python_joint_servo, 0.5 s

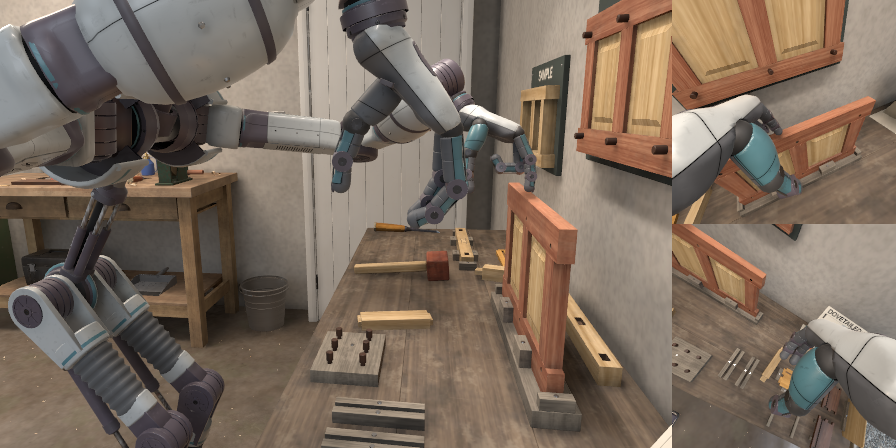R joints 112 73 -60 96 88 -99 22, 658 -502 377, -39 5 -92, 92 2 -39, 70, tips 21 13 153, 33 103 155, 9 104 154. L joints 108 28 -67 95 57 -72 66, 844 -58 325, 2 -36 -93, -100 8 -5, 60, tips 21 -3 153, 21 -112 155, 8 -54 93. Torso joints 412. Base. Camera 709 -1045 466, -18 96 -22, 98 18 -2
right.servo_j([1.955, 1.270, -1.045, 1.671, 1.531, -1.730, 0.388])
right.gripper.move(0.070)
right.move_thumb(0.021, 0.013, 0.153)
right.move_index(0.033, 0.103, 0.155)
right.move_middle(0.009, 0.104, 0.154)
left.servo_j([1.888, 0.497, -1.166, 1.666, 0.988, -1.250, 1.145])
left.gripper.move(0.060)
left.move_thumb(0.021, -0.003, 0.153)
left.move_index(0.021, -0.112, 0.155)
left.move_middle(0.008, -0.054, 0.093)
torso.move(0.412)
base.move(0.000, 0.000, 0.000)

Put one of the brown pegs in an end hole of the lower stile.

right.servo_j([1.952, 1.270, -1.046, 1.672, 1.531, -1.727, 0.388])
right.move_thumb(0.022, 0.013, 0.153)
right.move_index(0.034, 0.103, 0.155)
left.servo_j([1.877, 0.530, -1.259, 1.899, 0.881, -1.335, 1.176])
left.gripper.move(0.032)
left.move_thumb(0.024, -0.022, 0.135)
left.move_index(0.025, -0.091, 0.135)
torso.move(0.414)
